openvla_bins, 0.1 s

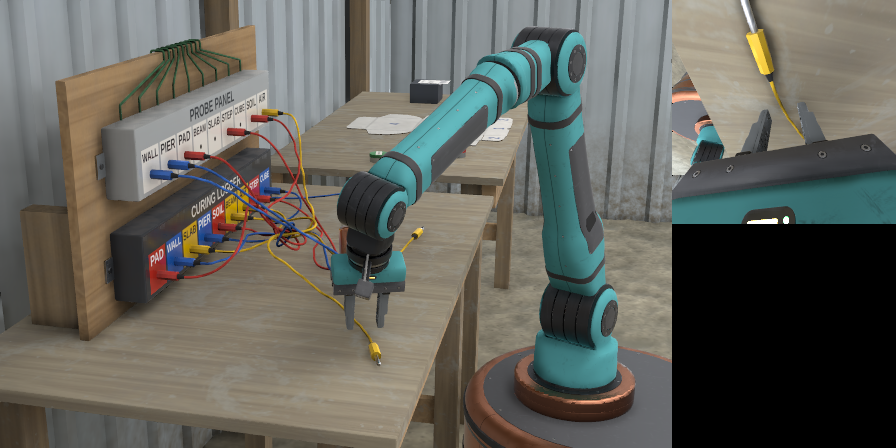R 47 153 1538, -3 81 59, -99 5 -11, 38. Camera 637, -1 -95 -30

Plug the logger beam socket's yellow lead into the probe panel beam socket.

129 123 125 132 99 121 88
